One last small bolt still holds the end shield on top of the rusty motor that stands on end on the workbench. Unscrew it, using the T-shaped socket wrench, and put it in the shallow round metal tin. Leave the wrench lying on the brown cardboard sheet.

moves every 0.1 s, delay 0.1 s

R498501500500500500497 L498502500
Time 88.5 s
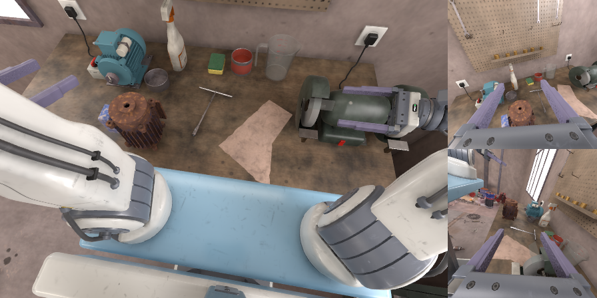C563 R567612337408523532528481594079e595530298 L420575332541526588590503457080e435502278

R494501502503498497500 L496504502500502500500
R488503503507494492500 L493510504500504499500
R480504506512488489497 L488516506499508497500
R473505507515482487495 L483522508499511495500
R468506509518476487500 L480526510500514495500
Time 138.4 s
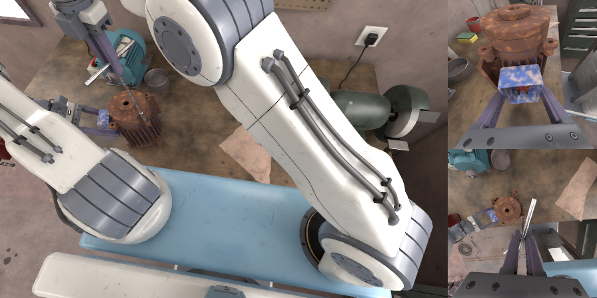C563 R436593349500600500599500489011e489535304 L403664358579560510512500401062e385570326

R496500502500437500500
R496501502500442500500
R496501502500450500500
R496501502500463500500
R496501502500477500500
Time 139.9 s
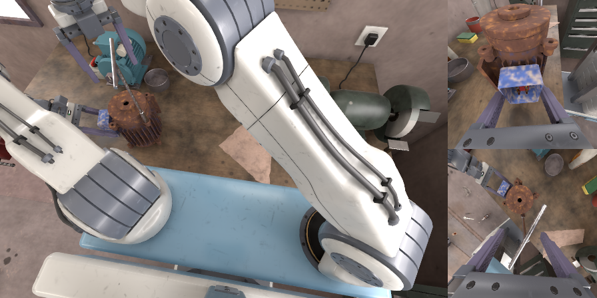C563 R436593349499600500581501559080e489535304 L403664358579560510512500401062e385570326

R496498502
R496489503500504499500
R496478503500509500500
R496470503500519500500
R495469503500530500500
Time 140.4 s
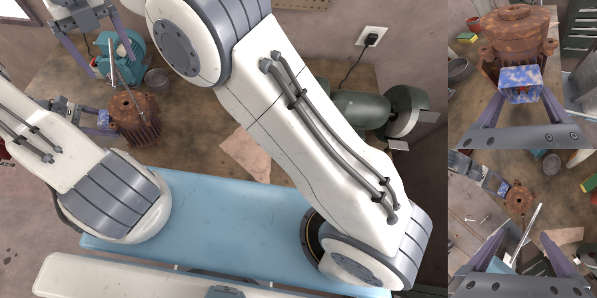C563 R436587349499600500585501552080e489536305 L403664358579560510512500401062e385570326

R495477503500545500500
R495487503500558500500
R495494503500566500500
R495498503499570500500
R495499503499572500500
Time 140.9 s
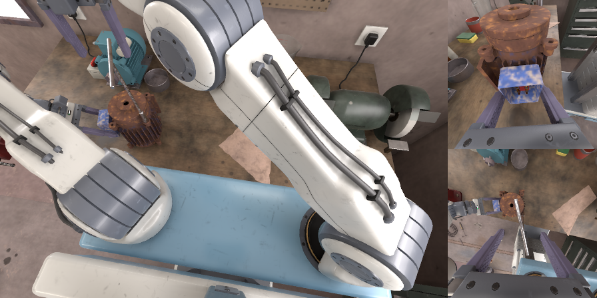C563 R436582349499600501595501469080e488539306 L403664358579560510512500401062e385570326

R495499503499572500500
R495499503499572500500
R495499503500572500500
R495498503500572500500
R494498503500573501500
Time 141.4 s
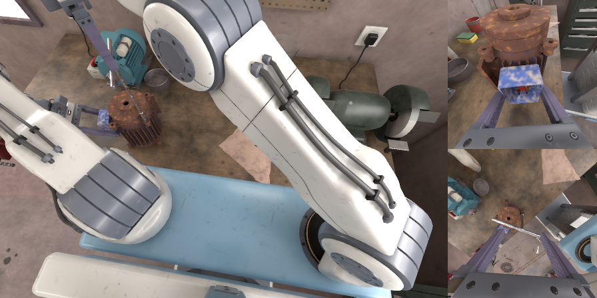C563 R436582349500600501535501406080e488539306 L403664358579560510512500401062e385570326

R494498504499573501500
R495499504499573501500
R495499504499572500500
R495499503499572500500
R495499503499572500500
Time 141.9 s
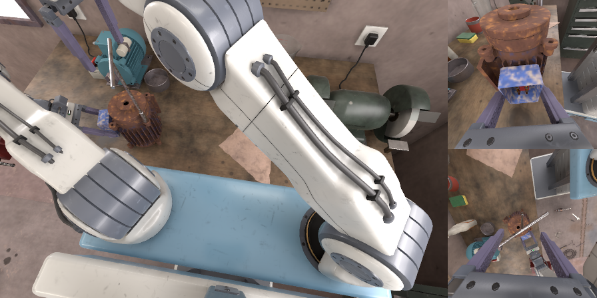C563 R436582349499600501440500420080e488539306 L403664358579560510512500401062e385570326

R495499503499572500500
R495499503499572500500
R494499503500573501500
R494498503500573501500
R494498503500573501500
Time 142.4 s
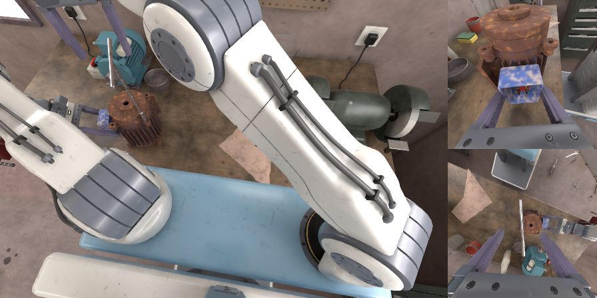C563 R436582349499600501400499508080e488538305 L403664358579560510512500401062e385570326

R495499503499572500500
R495499503499572500500
R495499504499572500500
R495499504499572501500
R495499504499573501500
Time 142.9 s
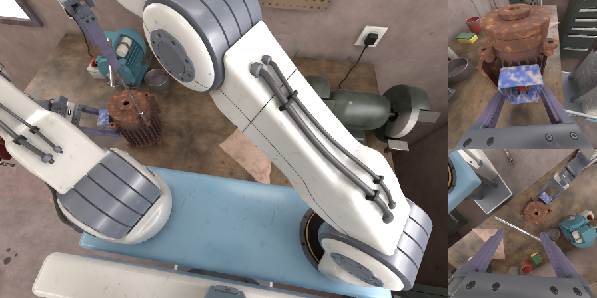C563 R436582349499600501462499593080e487539306 L403664358579560510512500401062e385570326

R495499503499571501500
R495503503500563500500
R495509503500551500500
R495518502500533499500
R496526502499517500460
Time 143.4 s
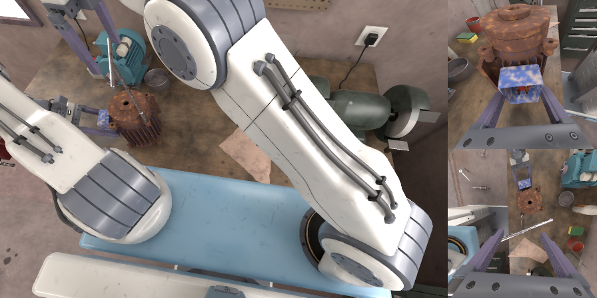C563 R436585349499600501532499595080e488537305 L403664358579560510512500401062e385570326

R496527502
R497523502500502500460
R497515502500501500460
R497508502500500500462
hold
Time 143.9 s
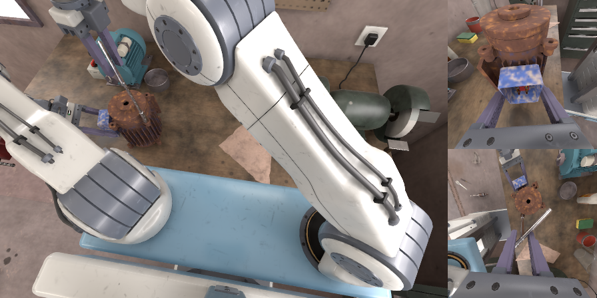C563 R436592350499600501539500592019e490535304 L403664358579560510512500401062e385570326

R496505501500496499500
R496505501500486499500
R495505501500473499500
R496505502500456499500
R496505502500442499500
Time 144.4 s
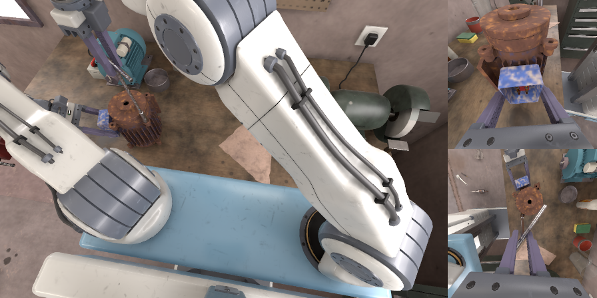C563 R436592349499600501520499598018e490535304 L403664359579560510512500401062e385570326

R496505502500433499500
R496505502500429499500
R496505502500428499500
R496505502500428499500
R496505502500427499500
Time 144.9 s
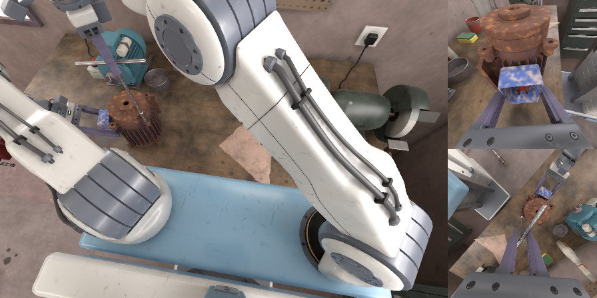C563 R436592350499600501436499577017e490535304 L403664358579560510512500401062e385570326

R496505501500427499500
R496505501500427499500
R496505501500427498500
R496505501500427498500
R496505502500427498500
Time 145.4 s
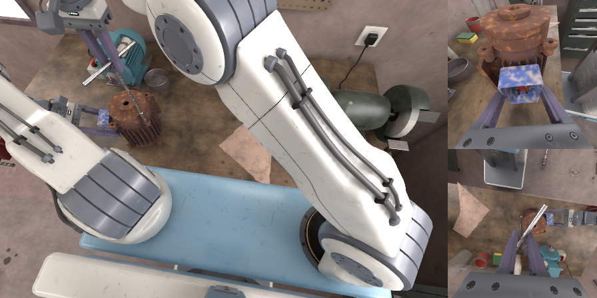C563 R436592350499600501400499492017e490535304 L403664358579560510512500401062e385570326

R496505502500428499500
R496505502500428499500
R496505502500427499500
R496505502501427499500
R496505502501427499500
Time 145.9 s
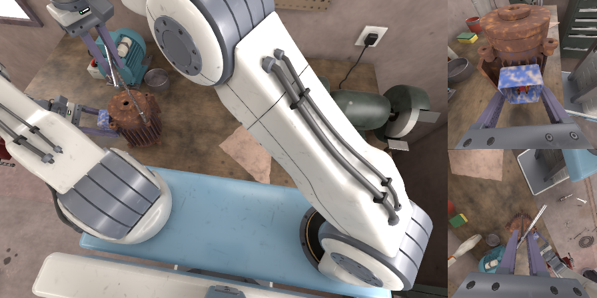C563 R436592350499600500448500415017e489535305 L403664359579560510512500401062e385570326

R496505501501427499500
R496505501500427499500
R496505502500427499500
R496505502500427499500
R496505502500428499500
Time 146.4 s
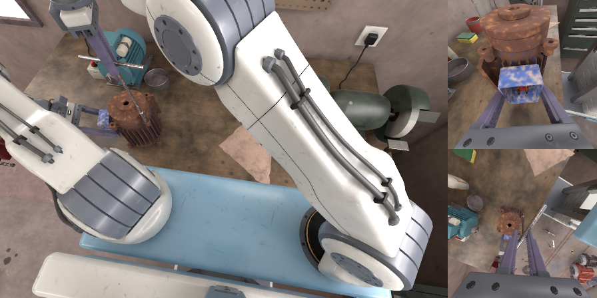C563 R436592350499600501539501408017e489535304 L403664358579560510512500401062e385570326

R496505502500428499500
R496505502500427499500
R496505501500427499500
R496505501500427499500
R496505501500427499500
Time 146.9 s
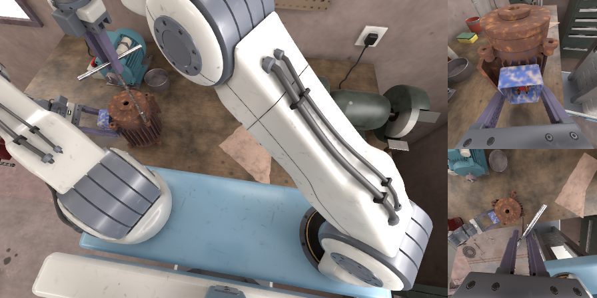C563 R436592350499600501598501478017e489535304 L403664358579560510512500401062e385570326

R496505502500429499500
R496505502500437499500
R497505502500448499500
R497505502500464499500
hold
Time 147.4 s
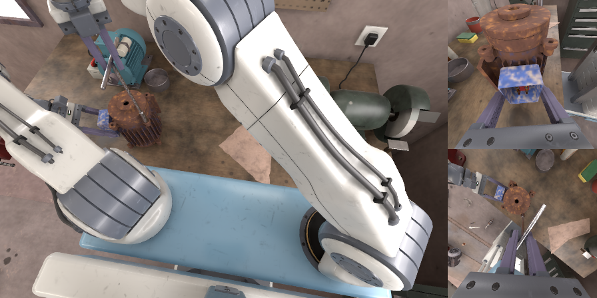C563 R436592349499600500586501551017e490535305 L403664358579560510512500401062e385570326

R496505502
hold
hold
hold
R496502502500496499540
R496498502500497499540
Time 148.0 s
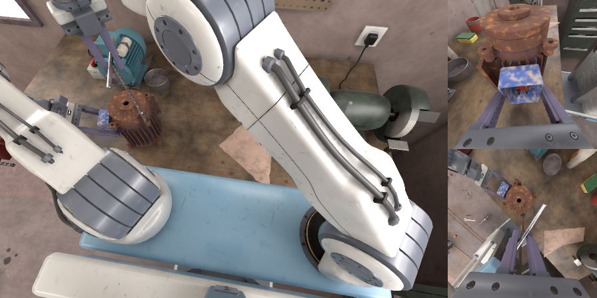C563 R436592350499600500582500557017e489535305 L403664358579560510512500401062e385570326

R496488502500501499540
R495476502500509500534
R495471503500520501500
R495472503500531501500
R495480503500546500500
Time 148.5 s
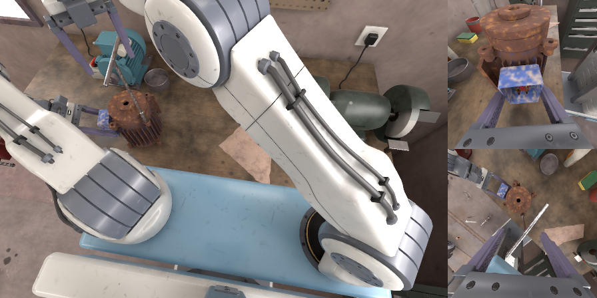C563 R436586349499600501588500547080e488537305 L403664358579560510512500401062e385570326

R495488503500558500500
R495495503499567500500
R495498503499571500500
R495499504499573500500
R494499504499574500500
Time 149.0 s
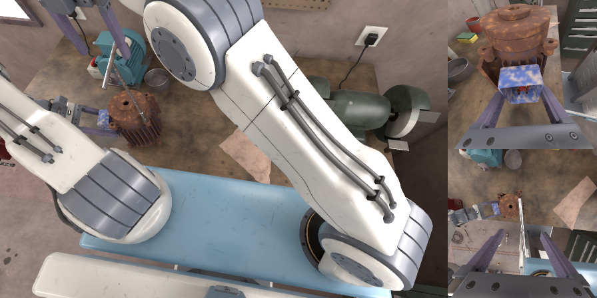C563 R436582349499600501594501466080e488539306 L403664358579560510512500401062e385570326

R495499503500574500500
R495499503500574500500
R495498503500573500500
R494499503499573501500
R494499503499573501500
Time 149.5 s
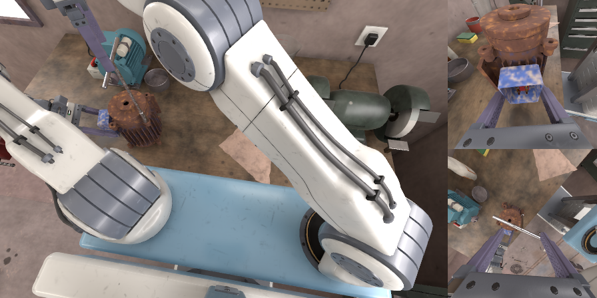C563 R436582349499600501520501402080e488539306 L403664358579560510512500401062e385570326

R495499503499574501500
R495499503499574500500
R495499503499574500500
R495499503499574500500
R495499503499574500500
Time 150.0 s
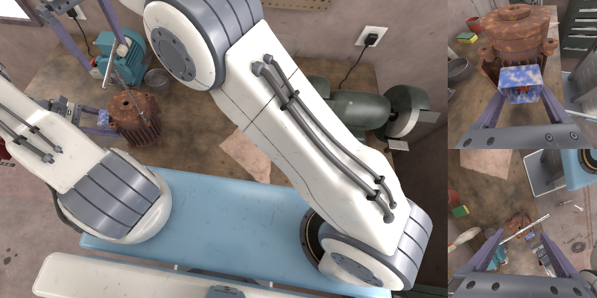C563 R436582349499600501427500432080e488539306 L403664358579560510512500401062e385570326

R495499503499573500500
R495499504500573500500
R495498504500573500500
R494498503500574501500
R494498503499574501500
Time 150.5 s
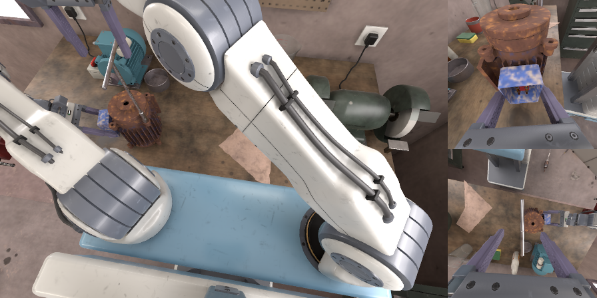C563 R436582349500600501403499526080e488539306 L403664358579560510512500401062e385570326

R494499503499574501500
R495499504499574500500
R495499504499574500500
R495499503500574500500
R495499503500572500500
